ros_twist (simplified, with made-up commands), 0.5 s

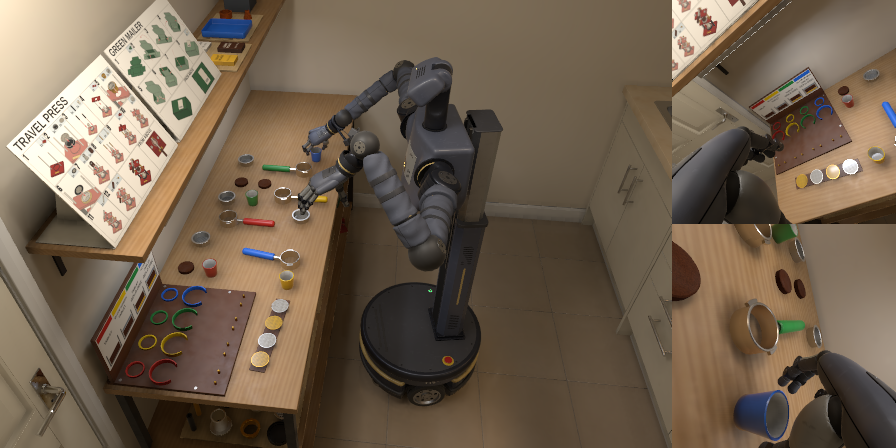R 429 -558 57, 16 -44 -88, 94 34 0, 63, tips 15 8 125, 24 85 125, 6 85 126, -10 40 66, -21 39 60. L 420 350 485, 0 0 -100, -100 0 0, 96, tips 15 12 123, 21 -106 124, 4 -106 125, -13 -107 122, -28 -104 102. Base. Camera 452 1515 1440, -4 -75 -66, -100 6 -1

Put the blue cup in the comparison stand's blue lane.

right_twist: {linear: {x: 0.001, y: -0.001, z: -0.019}, angular: {x: 0.00, y: 0.00, z: 0.00}}
right_gripper: {position: 0.061}
right_thumb: {thumb_x: 0.000, thumb_y: 0.004, thumb_z: 0.000}
right_index: {index_x: -0.001, index_y: -0.004, index_z: -0.001}
right_middle: {middle_x: 0.000, middle_y: -0.005, middle_z: 0.000}
right_ring: {ring_x: 0.000, ring_y: 0.000, ring_z: 0.000}
right_little: {little_x: 0.000, little_y: 0.000, little_z: 0.000}
left_twist: {linear: {x: 0.000, y: 0.000, z: 0.000}, angular: {x: 0.00, y: 0.00, z: 0.00}}
left_gripper: {position: 0.096}
left_thumb: {thumb_x: 0.000, thumb_y: 0.000, thumb_z: 0.000}
left_index: {index_x: 0.000, index_y: 0.000, index_z: 0.000}
left_middle: {middle_x: 0.000, middle_y: 0.000, middle_z: 0.000}
left_ring: {ring_x: 0.000, ring_y: 0.000, ring_z: 0.000}
left_little: {little_x: 0.000, little_y: 0.000, little_z: 0.000}
cmd_vel: {linear: {x: 0.000, y: 0.000}, angular: {z: 0.000}}
